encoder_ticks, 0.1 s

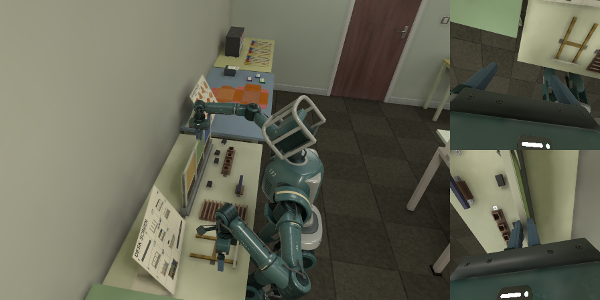R joints 104 50 -103 63 -81 92 -79, 556 -414 283, 0 0 -100, 100 0 0, 11. L joints 107 98 -77 125 106 -116 31, 269 420 353, 0 0 -100, 0 -100 0, 110. Torso joints 373. Base. Camera 195 1141 1342, 10 -81 -58, -99 -16 5
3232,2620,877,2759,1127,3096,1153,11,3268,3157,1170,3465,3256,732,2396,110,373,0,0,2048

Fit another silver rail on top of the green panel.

3233,2620,877,2760,1127,3096,1153,25,3268,3157,1170,3465,3256,732,2396,110,373,0,0,2048
